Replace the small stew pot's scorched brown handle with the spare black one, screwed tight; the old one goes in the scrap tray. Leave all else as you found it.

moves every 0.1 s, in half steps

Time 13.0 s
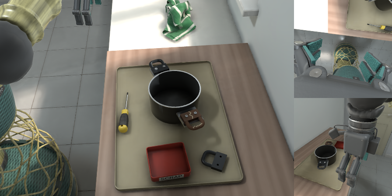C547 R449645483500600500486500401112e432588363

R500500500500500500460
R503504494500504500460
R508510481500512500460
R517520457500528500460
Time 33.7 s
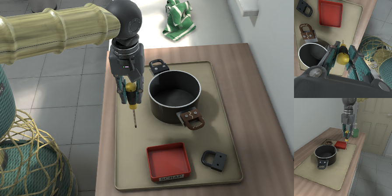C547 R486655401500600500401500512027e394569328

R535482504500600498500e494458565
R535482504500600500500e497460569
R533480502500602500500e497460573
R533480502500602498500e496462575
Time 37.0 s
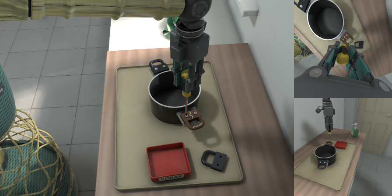C547 R522647403500600500569500428027e411564366

R500510500500476500500
R502508500500442500500
R502506500500408502500
R504506499500390502500
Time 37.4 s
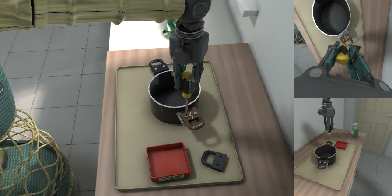C547 R523648403501600499593499462027e413568359

R504506499500388502500
R504506501500388502500
R504506503500386502500
R504506503500386502500
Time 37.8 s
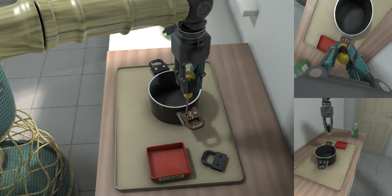C547 R524648403500600499590500544027e417576349

R503504504502388502500
R501504504502388502500
R501504504502386502500
R501504506500386502500e515534476
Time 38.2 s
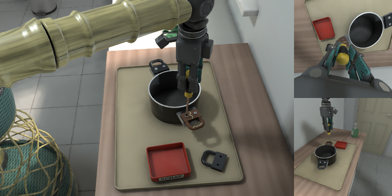C547 R524648403500600499526501597027e421584342

R499504506500388502500
R499504506500390502500
R497504504502392502500
R496504503502394502500
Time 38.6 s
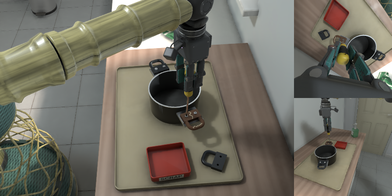C547 R524648404500600499447501585027e424591338

R496504503502392502500
R496504503500392502500
R496504503500394502500
R496504503500392502500
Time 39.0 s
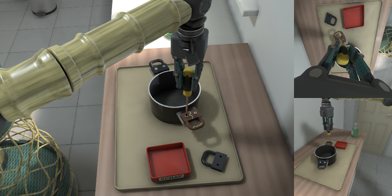C547 R523648404501600499402501520027e426598333

R496504501500392502500
R498504500500420502500
R500504500500464502500
R500504502
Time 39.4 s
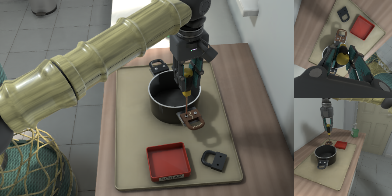C547 R523648404500600500406500465027e428602331

hold
hold
R500498500502488500500
R498490500500470502500
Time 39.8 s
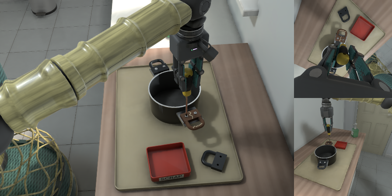C547 R523648404500600499408500461027e428602331

R500486502500500500500
R501490504500558500500
R503496504500596500500
R504500501500606498500
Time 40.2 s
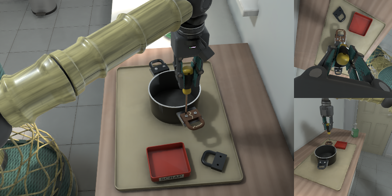C547 R523646404499600500400499493027e427600333

R504500499500606498500
R502498500502606498500
R502498498502608498500
R502498498500608500500
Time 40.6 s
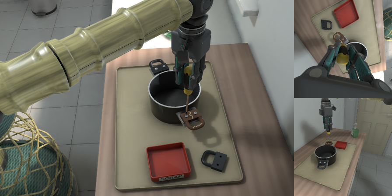C547 R524646404500600500426500567027e424593336

R502498498500608500500
R502498498500608500500
R501498496500608498500
R499498496500608498500e481460527
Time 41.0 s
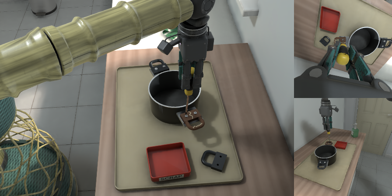C547 R524646403500600500498500600027e422587340

R499498496500608500500
R498498498500608500500
R497500496500610498500
R497498496500612498500
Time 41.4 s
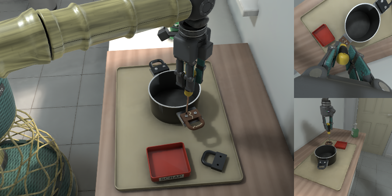C547 R524647403500600500572500569027e418579346

R496496499500612500500
R496498499500612500500
R496500499500612498500
R494498501500614498500e479460553
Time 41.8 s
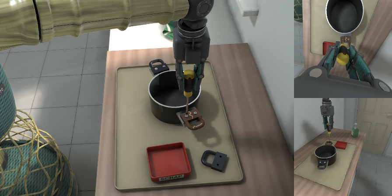C547 R523647402500600500600500491027e414571354

R494496503500616500500
R496498503500612500500
R498500500500588500500
R498498500500564500500
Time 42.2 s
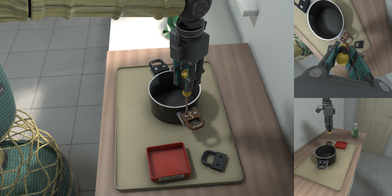C547 R522646403500600500564500423027e410564366

R498498502500552500500e491484538
R498498502500542500500e488476562
R500498500498524498500
R500498502498508498500
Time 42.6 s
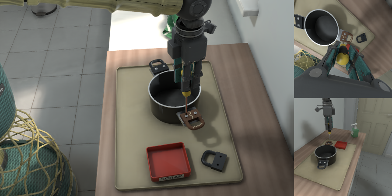C547 R522646403500600500538500407027e408560376

R500500498
hold
hold
hold
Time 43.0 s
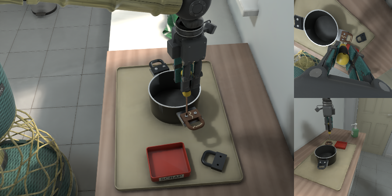C547 R522646403500600499537499407027e408560376

R498500502
R498502502502498502500
R498508502502492502500
R500514500500478500500
